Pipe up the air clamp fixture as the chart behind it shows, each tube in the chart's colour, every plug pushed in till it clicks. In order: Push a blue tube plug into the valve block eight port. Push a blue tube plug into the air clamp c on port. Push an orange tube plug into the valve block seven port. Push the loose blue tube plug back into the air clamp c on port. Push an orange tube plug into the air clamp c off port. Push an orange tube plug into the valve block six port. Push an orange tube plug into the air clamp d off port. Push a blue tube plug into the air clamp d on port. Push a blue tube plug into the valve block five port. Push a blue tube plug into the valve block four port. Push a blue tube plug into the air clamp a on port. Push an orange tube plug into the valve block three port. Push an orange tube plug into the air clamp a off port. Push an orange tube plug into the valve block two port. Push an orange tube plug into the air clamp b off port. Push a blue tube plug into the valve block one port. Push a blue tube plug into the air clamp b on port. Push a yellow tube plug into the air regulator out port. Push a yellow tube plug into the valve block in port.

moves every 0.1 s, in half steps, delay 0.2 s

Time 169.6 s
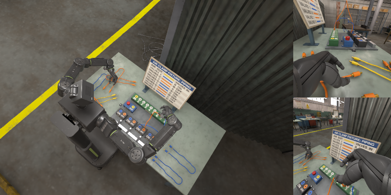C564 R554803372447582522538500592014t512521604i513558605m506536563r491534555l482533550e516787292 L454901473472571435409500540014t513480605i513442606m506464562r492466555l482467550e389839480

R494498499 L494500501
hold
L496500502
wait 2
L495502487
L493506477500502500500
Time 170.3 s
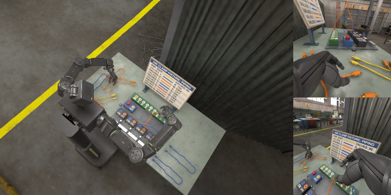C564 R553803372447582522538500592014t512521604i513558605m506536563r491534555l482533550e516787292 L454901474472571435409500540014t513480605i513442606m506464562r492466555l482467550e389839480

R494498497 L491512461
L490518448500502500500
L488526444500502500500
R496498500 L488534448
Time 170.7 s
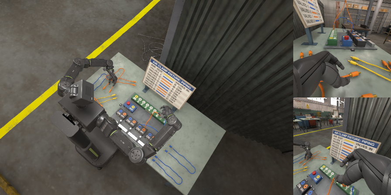C564 R553803372447582522538500592014t512521604i513558605m506536563r491534555l482533550e516787291 L453903471471571436409500541014t513480605i513442606m506464562r492466555l482467550e387840480

L492536465
L494534481
L497524494
L496512498
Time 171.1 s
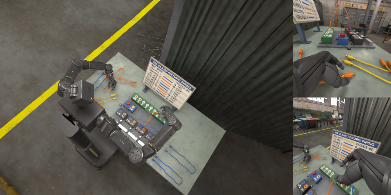C564 R553803371447582522538500592014t512521604i513558605m506536563r491534555l482533550e516787291 L452907463470571436409500542014t513480605i513442606m506464562r492466555l482467550e384842479

hold
hold
hold
L498504500
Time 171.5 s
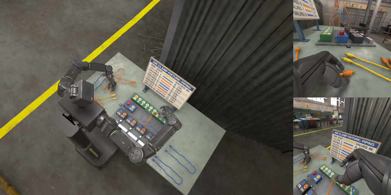C564 R553803372447582522538500592014t512521604i513558605m506536563r491534555l482533550e516787291 L452911461470571436409500542014t513480605i513442606m506464562r492466555l482467550e385844478

L498506502t500497500i500504500
L498506502t500495500i500506500
Lt500495500i500506500
Lt500495500i500506500
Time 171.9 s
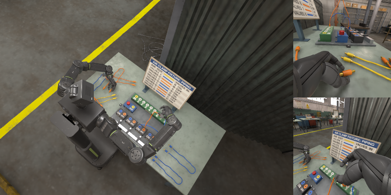C564 R553803372447582522538500592014t512521604i513558605m506536563r491534555l482533550e516787291 L452911461470571436409500542013t513479605i513443606m506464562r492466555l482467550e385844478

Lt500496500i501506500
Lt500496500i501506500
Lt500494498i501508497
Lt501482494i503519492m500500498r500500498l500500498
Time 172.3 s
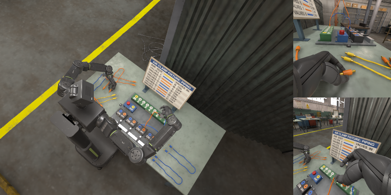C564 R553803372447582522538500592014t512521604i513558605m506536563r491534555l482533550e516787291 L452912462470571436409500542005t513474605i513449606m506464562r492466555l482467550e385845478

Lt502477492i504523490m500500497l501500498
Lt501484495i503515495r500500497
Lm500500497l501500498
Lm500500497r500500498
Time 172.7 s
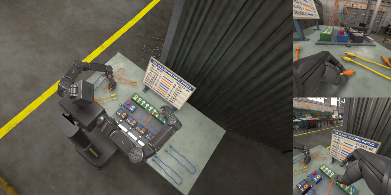C564 R553803372447582522538500592014t512521604i513558605m506536563r491534555l482533550e516787291 L452912462470571436409500542003t513473605i513452606m506464560r492466553l482467549e385845478

Lr500500498l500500498
L498496498m500500497r500500498l500500498
L498492498
Lm500500497r500500498l500500498
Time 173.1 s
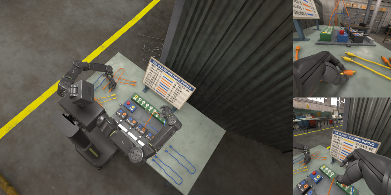C564 R553803372447582522538500592014t512521604i513558605m506536563r491534555l482533550e516787291 L452912462470571436409500542003t513473605i515451606m506464557r492466551l482467547e385845478

hold
hold
Lm500499499r499499499l500499499
hold
hold
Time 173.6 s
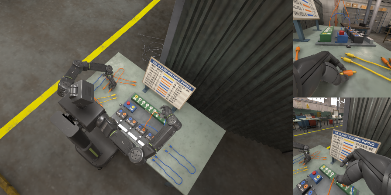C564 R553803372447582522538500592014t512521604i513558605m506536563r491534555l482533550e516787291 L452911462470571436409500542003t513473605i515451606m506463553r492466548l482466544e385844478

L496502500e504498500
L496506500m500499500r500499499l500500499e508498501
Lt501489497i500511496m500500502r500499501l500500501
Lt501497499i499501498m500500505r500500505
L498500500t500503500i498494499m500502507r500501504l500501505
Lt500504499i498494499m500501507r500502504l500501503
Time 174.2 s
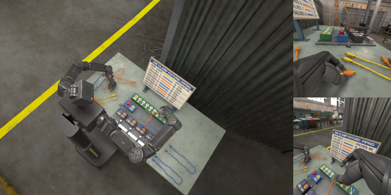C564 R553803372447582522538500592014t512521604i513558605m506536563r491534555l482533550e516787291 L452911462470571436409500542004t513473605i515451606m506462553r491465548l482466544e386844478

Li498494500m500500502r500501503
Lt500502500i499497500m499500502r500500502l500500501
Li500499500m499500501r500500502
Li500501500l500500501
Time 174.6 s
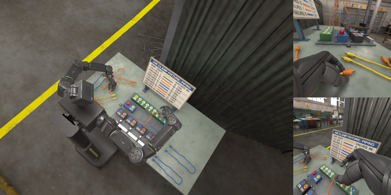C564 R553803372447582522538500592014t512521604i513558605m506536563r491534555l482533550e516787291 L452912462470571436409500542009t513476604i513445605m506464561r492467553l482467547e386844478

L498498500r500500501l501500501
L498496500
Ll500500501
Ll500500501
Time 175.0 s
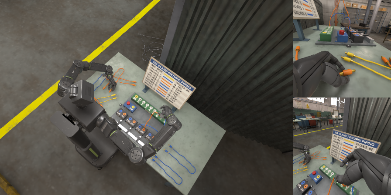C564 R553803372447582522538500592014t512521604i513558605m506536563r491534555l482533550e516787291 L452912462470571436409500542010t513477605i513445605m505464562r492467555l482467549e386844478

hold
hold
L498500500
L498502500t500497500i500503500
Lt500495500i500505500
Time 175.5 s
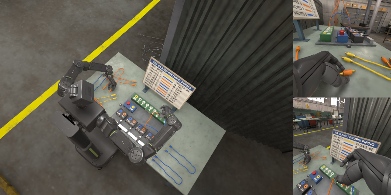C564 R553803372447582522538500592014t512521604i513558605m506536563r491534555l482533550e516787291 L452911462470571436409500542010t513477605i513445605m505464562r492467555l482467550e386844478

Lt500495500
Lt500495500i501505500
Lt500499499i500502499
Lt501488496i502513496m500500499r500499499l500500499
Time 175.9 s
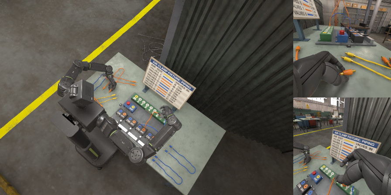C564 R553803372447582522538500592014t512521604i513558605m506536563r491534555l482533550e516787291 L452912462470571436409500542005t513474605i513448606m505464562r492467555l482467550e386844478

Lt502477491i504523490m500500498r500500498l500500498
Lt503471487i505528486m500500497r500500497
Li505527486l501500498
Lm500500497r500500498l501499498
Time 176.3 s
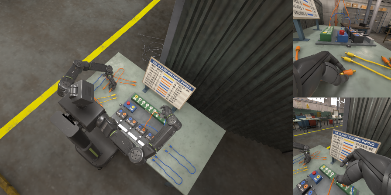C564 R553803372447582522538500592014t512521604i513558605m506536563r491534555l482533550e516787291 L452912462470571436409500542002t513472604i513451605m505464561r492466554l482467549e386844478

Lr500500498
L496496500m500500497r500500498l500500498
L496492500
Lm500500497r500500498l500500498
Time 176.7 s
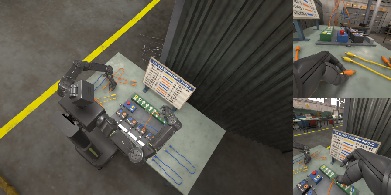C564 R553803372447582522538500592014t512521604i513558605m506536563r491534555l482533550e516787291 L452912462470571436409500542002t512472604i514451605m505464558r492466552l482466546e386844478

hold
L498498500
Lm500499499r500499498l500499499
hold
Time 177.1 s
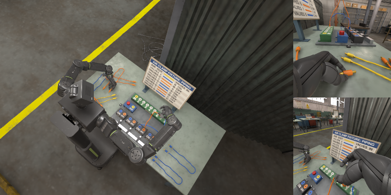C564 R553803372447582522538500592014t512521604i513558605m506536563r491534555l482533550e516787291 L452911462470571436409500542002t511472604i514451605m505464554r492467549l482466544e385843478

hold
L500480504500498500500
L500460514500494500500
L506436535500488498500m500499499r500499499l500500499
L512420554500480498500
L516412566500474500500
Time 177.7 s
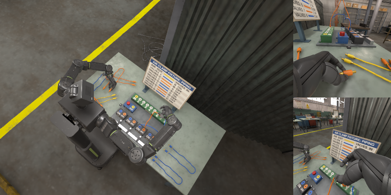C564 R553803372447582522538500592014t512521604i513558605m506536563r491534555l482533550e516787291 L452908462471571436409500541002t511472604i514451605m505463553r492466548l482465543e384842479

L517408575500472500500e488452517
L519406577500470500500
L519408577500470500500
L519408577498470500500
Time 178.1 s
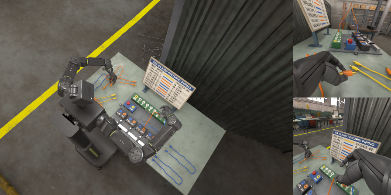C564 R553803372447582522538500592014t512521604i513558605m506536563r491534555l482533550e516787291 L455895472480571433404500529002t509471604i514451605m505462553r492465547l482465542e381836481

L517408577498470500500
L517408577500470500500
L517406577500470498500e505458509
L517404575500470498500e505454507
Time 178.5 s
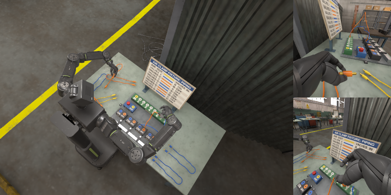C564 R553803372447582522538500592014t512521604i513558605m506536563r491534555l482533550e516787291 L459880485491571430401500512002t508471604i514451605m505462553r492465547l482465542e380829483

L516402568500470498500
L513396560500470500500
L510390550500472500500
L506384537500474500500t509472487r499499500
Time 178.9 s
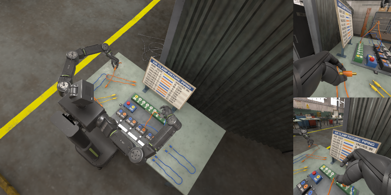C564 R553803372447582522538500592014t512521604i513558605m506536563r491534555l482533550e516787291 L463864498504571430400500495002t508471604i514452605m505462553r492465547l482465542e380822484

L503382527500476500500e482446502
L500380514500478500500e478444497
L498378504500480498500e476444497
L494376497500480498500e472446495
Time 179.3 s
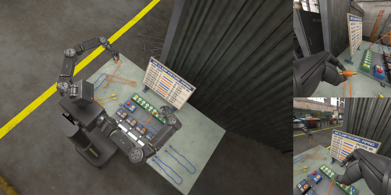C564 R553803372447582522538500592014t512521604i513558605m506536563r491534555l482533550e516786291 L465846505514571431402500479002t509471604i514452605m505462553r491464547l481465542e378814485

L495376493500482500500e477444491
L493376491500482500500e483444492
L495376491500482500500e489446491
L493378491500482500500e489448489
